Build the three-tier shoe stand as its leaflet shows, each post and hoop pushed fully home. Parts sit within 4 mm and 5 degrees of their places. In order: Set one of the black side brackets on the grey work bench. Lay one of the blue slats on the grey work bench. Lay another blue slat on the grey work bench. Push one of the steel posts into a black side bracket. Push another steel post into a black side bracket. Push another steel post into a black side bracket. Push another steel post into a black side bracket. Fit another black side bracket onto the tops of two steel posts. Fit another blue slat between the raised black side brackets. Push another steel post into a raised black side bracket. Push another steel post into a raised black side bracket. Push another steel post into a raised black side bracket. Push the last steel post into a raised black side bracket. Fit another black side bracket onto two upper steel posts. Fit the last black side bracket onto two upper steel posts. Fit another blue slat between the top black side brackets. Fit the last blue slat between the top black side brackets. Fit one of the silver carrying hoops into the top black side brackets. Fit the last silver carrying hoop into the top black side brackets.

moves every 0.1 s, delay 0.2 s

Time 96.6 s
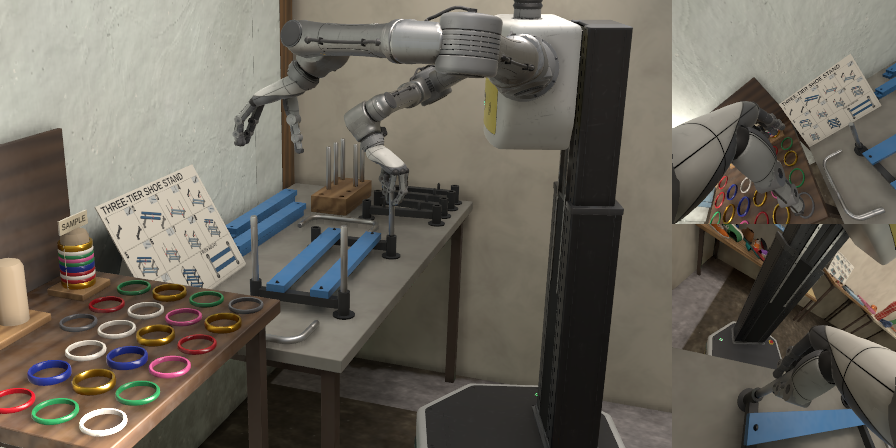C519 R541666803499600498573500431007t516537634i525558635m506562635r489547560e574601886 L471598673493600502595507469104t509510633i525388635m506387635r489387631e559541601

R501503500t496511496
R501502500t496511496
Rt496511496
Rt496511497
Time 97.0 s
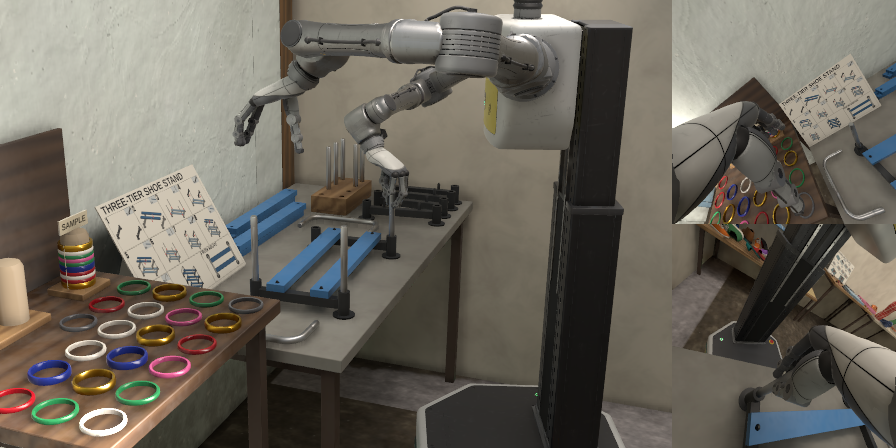C519 R541668803499600498572500431007t516537634i525558635m506562635r489547560e574602886 L471598673493600502595507469104t509510633i525388635m506387635r489387631e559541601

Rt496511497
Rt496511497
R501503500t496511496
R501507500t496511496
R501509500t496511496
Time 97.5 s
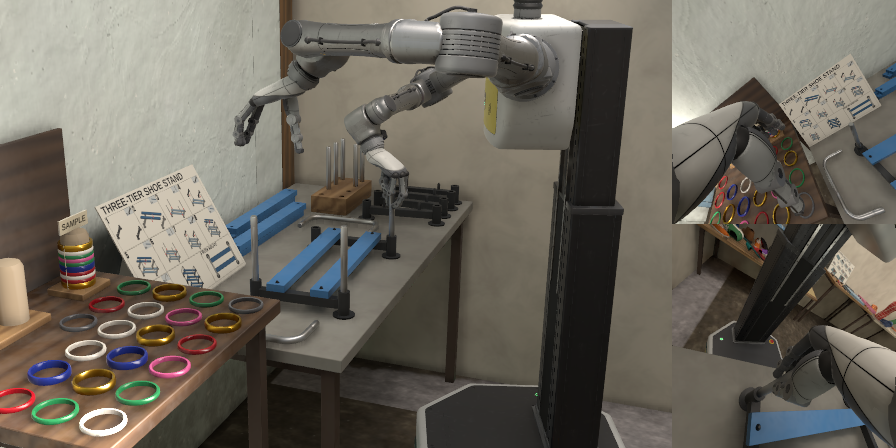C519 R541668803499600498572500431007t516537634i525558635m506562635r489547560e574602885 L471598673493600502595507469104t509510633i525388635m506387635r489387631e559541601

R502509500t496511497
R501508500t496511497
R501507500t496511497
R501505500t496511496
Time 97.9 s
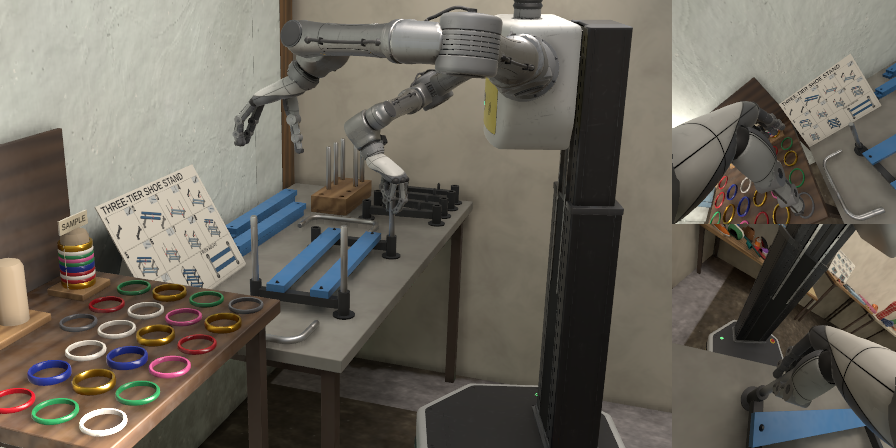C519 R541673803499600498572500431007t516537634i525558635m506562635r489547560e574605885 L471598673493600502595507469104t509510633i525388635m506387635r489387631e559541601

Rt496511496
Rt496512496
Rt496513496i500497499
Rt497511497m500492497
Rt499504499i500499500m500497499
Rt500499500i499501500m500501500
hold
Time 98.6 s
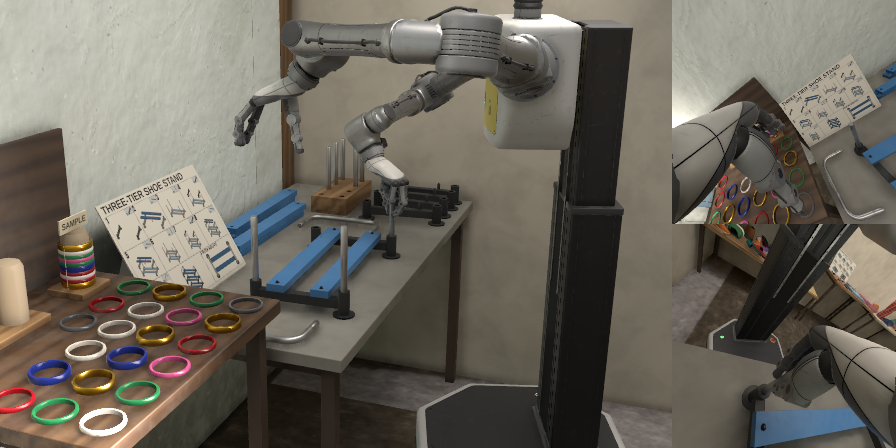C519 R541674803498600498572500431007t516537634i526557635m506562635r489547560e575605884 L471598672493600502595507469104t509510633i525388635m506387635r489387631e559541601

Rt500499500i500502500m500501500
Rt500499500i500502500m500501500
Rt500497500i500504500m500503500
Rt499493500i500509500m500507500r500499503
Rt499492500i500513500m501509500r500499506
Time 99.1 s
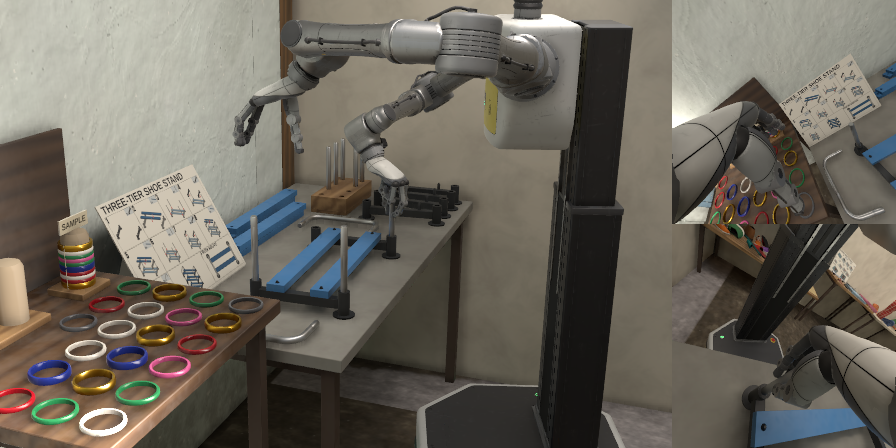C519 R541674803499600498572500431011t516535634i525560635m506564635r489547560e575605884 L471598673493600502595507469104t509510633i525388635m506387635r489387631e559541601

Rt499495500m501506500r500499506
Rt500499500r500499506
Rr500498505
hold
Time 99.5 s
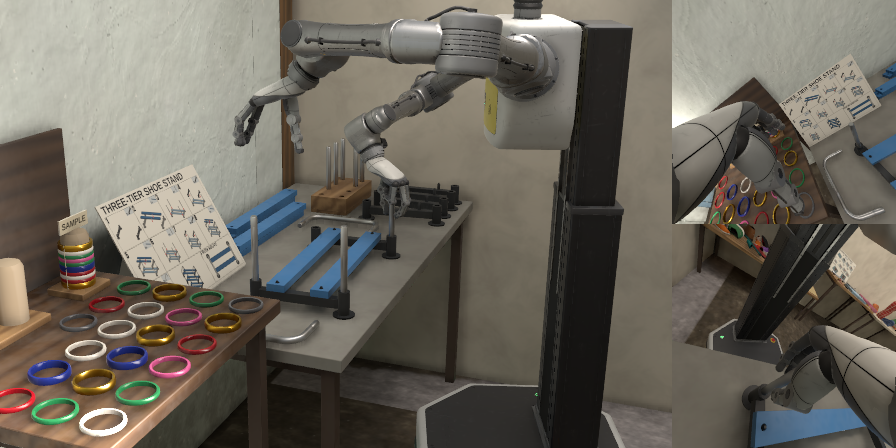C519 R541674803499600498572500431029t515528634i525572635m507573635r489545567e575605884 L471598673493600502595507469104t509510633i525388635m506387635r489387631e559541601

Rr500499502
hold
hold
R501487500
R501474500
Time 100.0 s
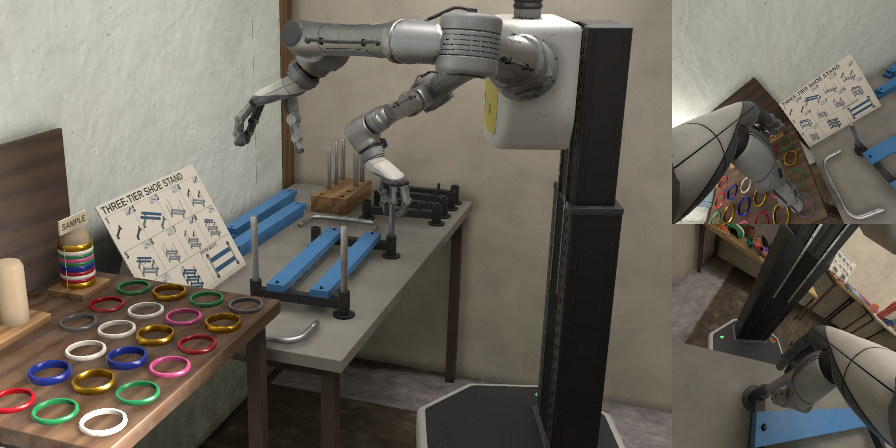C519 R542673803499600498572500431029t515528634i525573635m507573635r489543571e575605884 L471598673493600502595507469104t509510633i525388635m506387635r489387631e559541601

R501467501
R501466501t500498500i500501500m500502500
R501466500
R500466501
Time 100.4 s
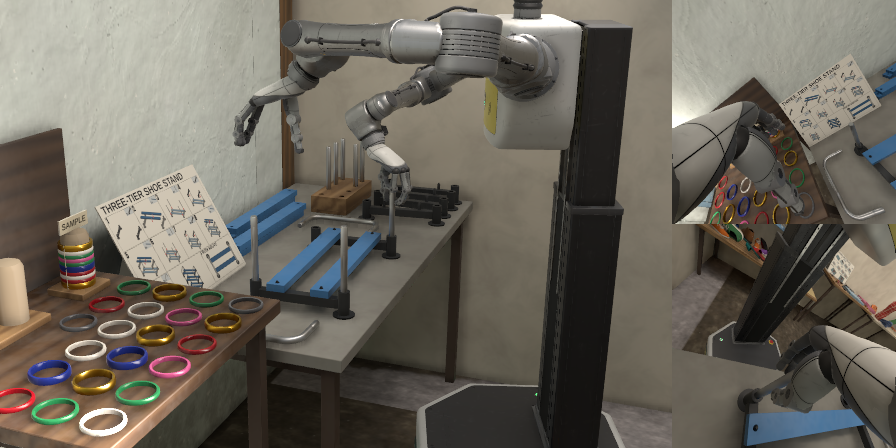C519 R542659803498600499572500431031t515527634i525574635m507574635r489543571e573598887 L471598673493600502595507469104t509510633i525388635m506387635r489387631e559541601

R498467504500501500500
R495470509500503500500
R489483521500507499500
R483496532500511499500
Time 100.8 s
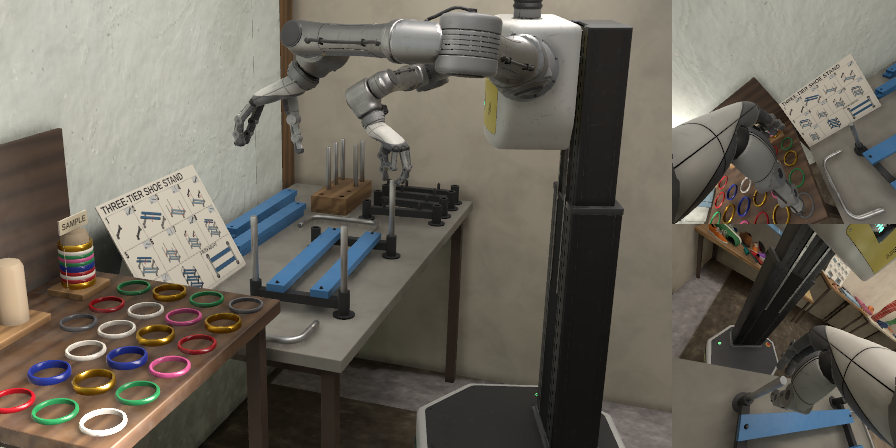C519 R540647805498600499571501430032t515526634i525574635m507575635r489543571e572589890 L471598672493600502595507469104t509510633i525388635m506387635r489387631e559541601

R478504539500515500500
R476506542500518500500
R477507541500519500500
R479507539500519500500e514486506
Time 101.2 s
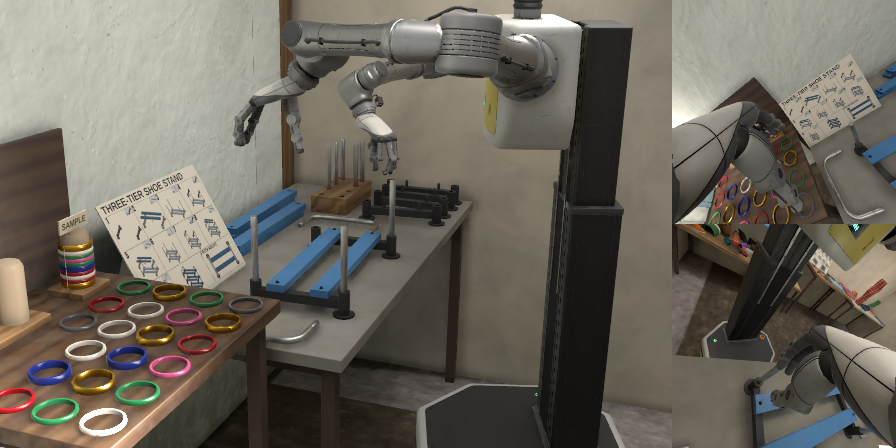C519 R531648820498600499555500416032t515526634i525574635m507575635r489543571e580582895 L471598673493600502595507469104t509510633i525388635m506387635r489387631e559541601

R480507536500519500500
R481506534500519501500
R482506532501519501500
R483506532501519500500
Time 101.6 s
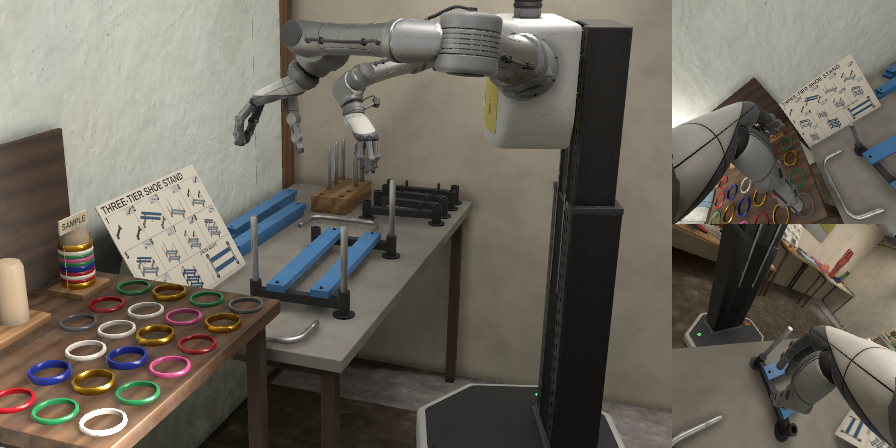C519 R522651836499600498529499404032t515526634i525574635m507575635r489543571e587577897 L471598673493600502595507469104t509510633i525388635m506387635r489387631e559541601

R484506531500519500500
R484505531500519501500
R485504530501519501500
R487503530501519500500
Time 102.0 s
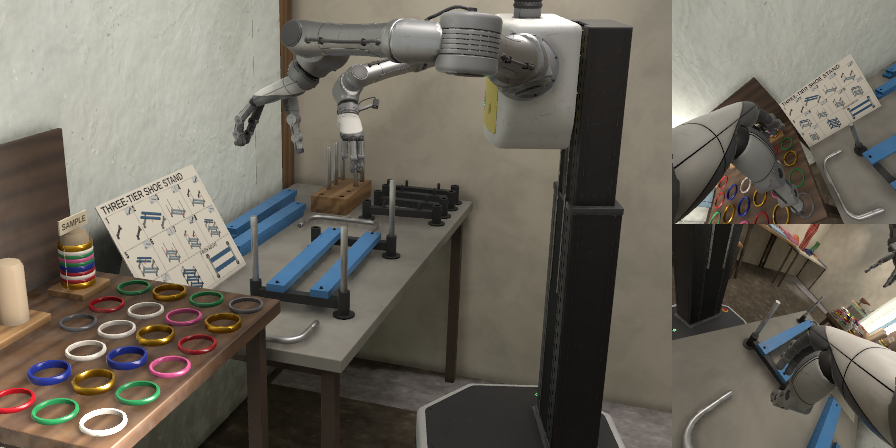C519 R514653849499600499501499400032t515526634i525574635m507575635r489543571e590576898 L471598673493600502595507469104t509510633i525388635m506387635r489387631e559541601

R487502530500519500500
R487502531500520500500
R488502532501520501500
R489501532501519501500
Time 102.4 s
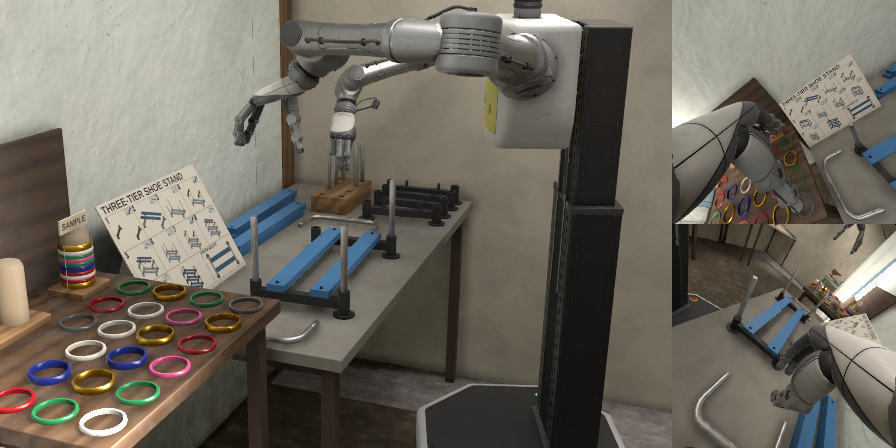C519 R507655865499600499468499405032t515526634i525574635m507575635r489543571e593575899 L471598673493600502595507469104t509510633i525388635m506387635r489387631e559541601

R489500532501519500500
R489499533500519500500e501494501
R490498534500519500500
R491496534501519500500
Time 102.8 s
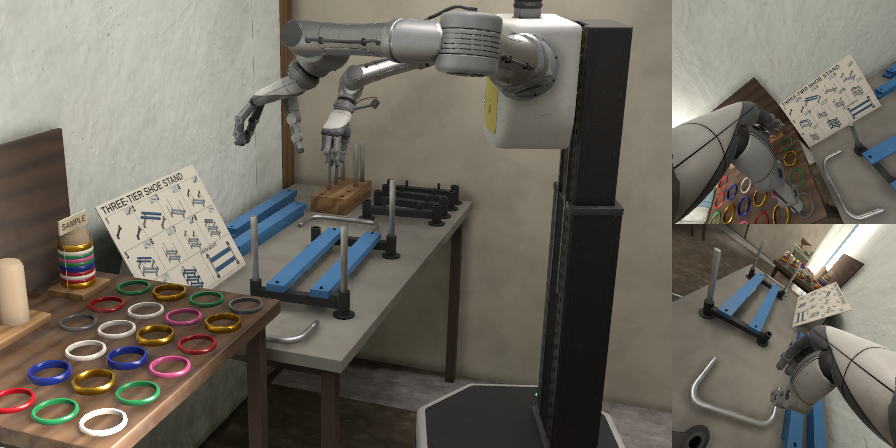C519 R503656877500600499446499416032t515526634i525574635m507575635r489543571e595573899 L471598673493600502595507469104t509510633i525388635m506387635r489387631e559542601

R493495536501519501500
R495494537501519501500
R496492539500519500500
R497490541500519500500
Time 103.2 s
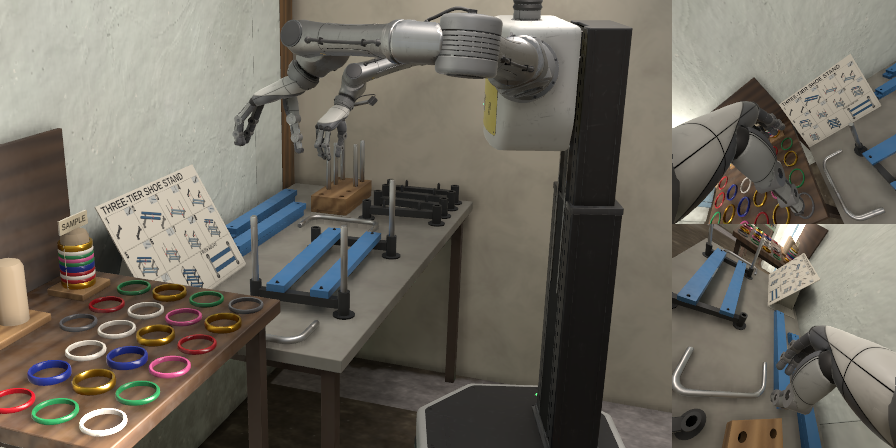C519 R499654895500600500422499437032t515526634i525574635m507575635r489543571e596570900 L471598673493600502595507469104t509510633i525388635m506387635r489387631e559542601

R497490544501519500500
R498490545501518500500
R498492541501515500500
R499495536501512500500e491501499
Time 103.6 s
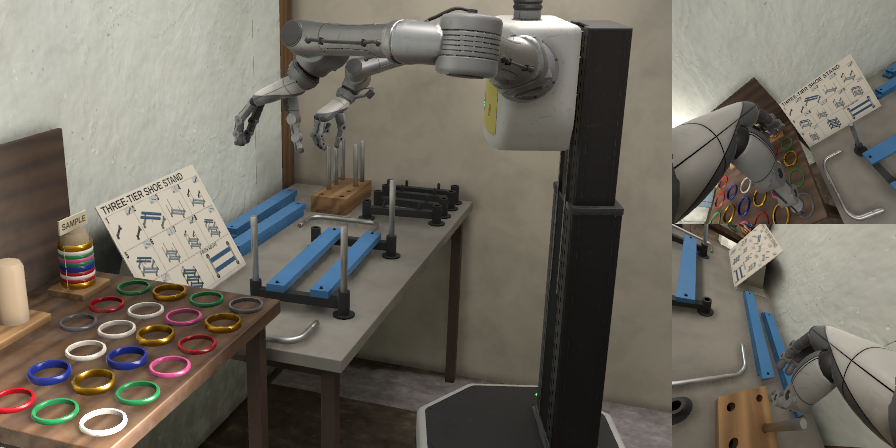C519 R497650914500600499408500461032t515526634i525574635m507575635r489543571e596569900 L471598673493600502595507469104t509510633i525388635m506387635r489387631e559542601

R499499527501508500500
R500502518501505500500
R500503509501503500500
hold
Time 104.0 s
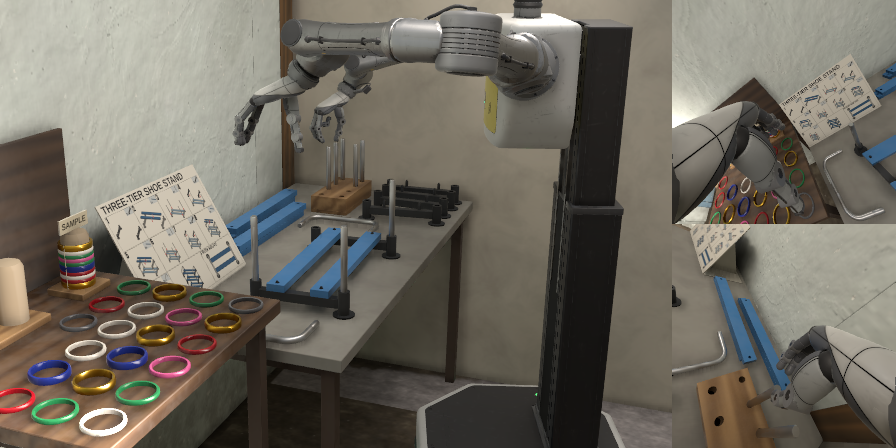C519 R496650924500600499404500470032t515526634i525574635m507575635r489543571e594570899 L471598673493600502595507469104t509510633i525388635m506387635r489387631e558541601

R501499500
hold
hold
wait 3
R501498498
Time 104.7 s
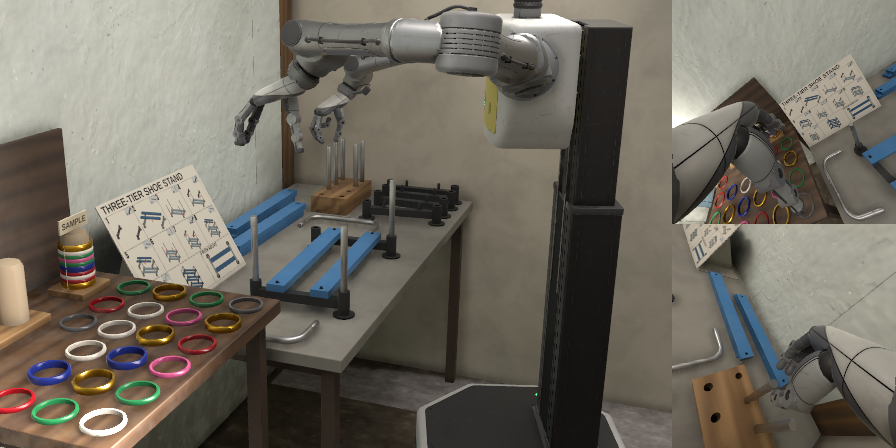C519 R496650925500600500404500472032t515526634i525574635m507575635r489543571e593570899 L471598673493600502595507469104t509510633i525388635m506387635r489387631e559541601

hold
R501498498
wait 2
R501509499
R501519499
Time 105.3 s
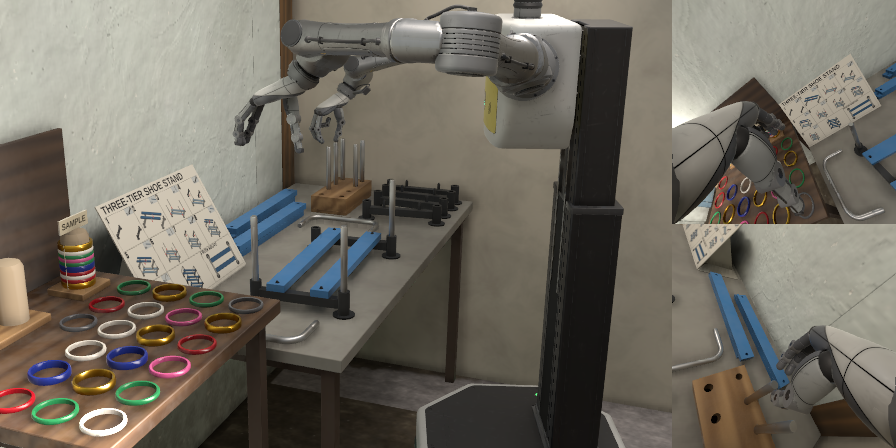C519 R496650925500600500404500472032t515526634i525574635m507575635r489543571e594570899 L471598673493600502595507469104t509510633i525388635m506387635r489387631e559541601

R501528499
R501531500
R501533499
R501531499
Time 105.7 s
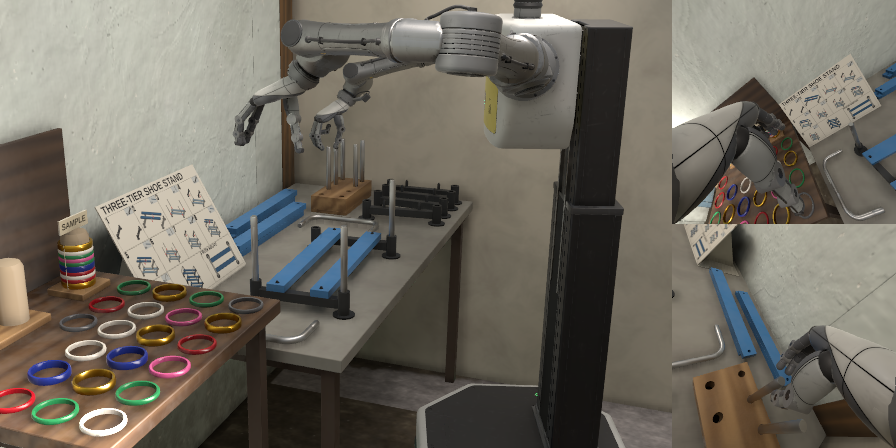C519 R496660925500600500404500472032t515526634i525574635m507575635r489543571e591578898 L471598673493600502595507469104t509510633i525388635m506387635r489387631e559541601

R501528499500501501500
R501524500
R501519500
R501513499
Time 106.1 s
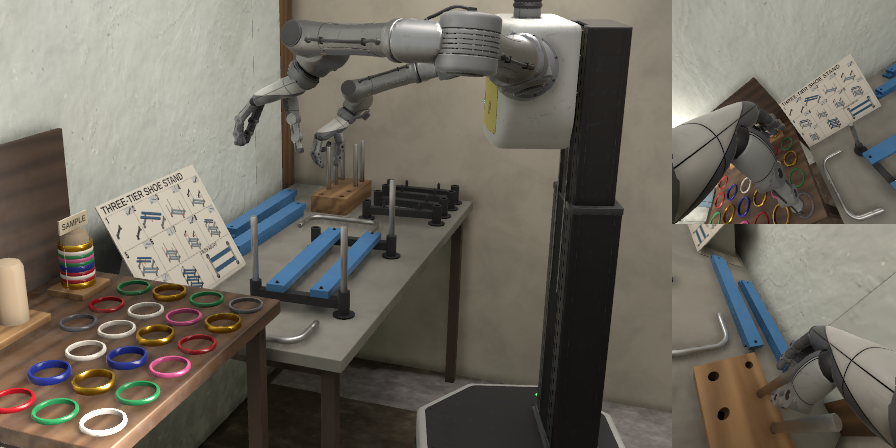C519 R496673925500600499404500472032t515526634i525574635m507575635r489543571e589588895 L471598673493600502595507469104t509510633i525388635m506387635r489387631e559541601

R501506498
R501501499501500500500
hold
Rt500502500i500499500m500498500
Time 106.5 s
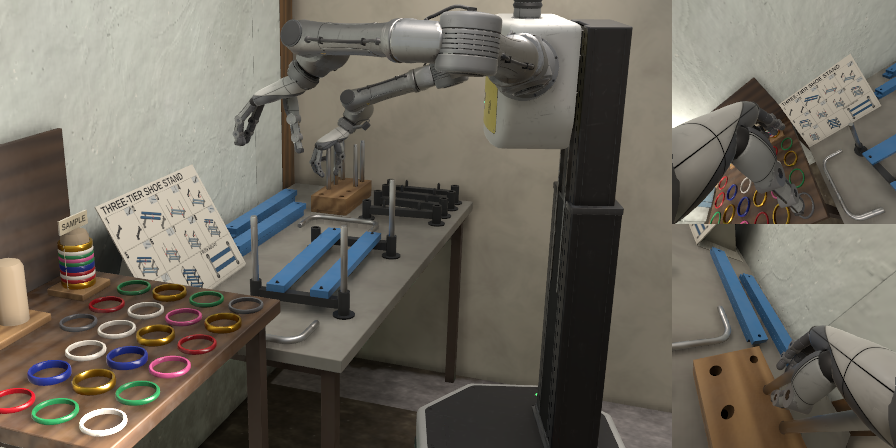C519 R496678925500600499404499472032t515526634i525574635m507575635r489543571e588590894 L471598673493600502595507469104t509510633i525388635m506387635r489387631e559541601

Rt501505500i500496500m500495500
hold
Rt501504500i500496500m500495500
Rt501504500i500496500m500495500
